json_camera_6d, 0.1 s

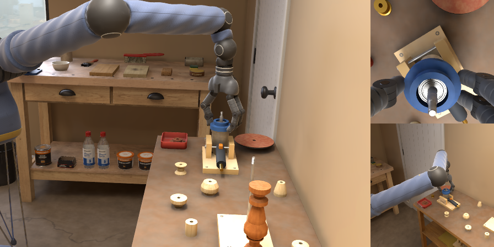R 127 -1 1594, -3 94 33, 82 21 -54, 67, tips 0 -46 176, 15 42 178, -15 44 178. Base. Camera 1504, 4 -95 -32
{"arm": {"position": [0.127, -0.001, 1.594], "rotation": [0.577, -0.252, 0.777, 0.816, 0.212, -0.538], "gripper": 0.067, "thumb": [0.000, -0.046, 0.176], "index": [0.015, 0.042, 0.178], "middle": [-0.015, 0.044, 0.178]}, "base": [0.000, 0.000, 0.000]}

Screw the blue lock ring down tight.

{"arm": {"position": [0.127, -0.001, 1.592], "rotation": [0.590, -0.244, 0.769, 0.807, 0.212, -0.552], "gripper": 0.052, "thumb": [0.000, -0.027, 0.173], "index": [0.015, 0.031, 0.176], "middle": [-0.015, 0.030, 0.176]}, "base": [0.000, 0.000, 0.000]}
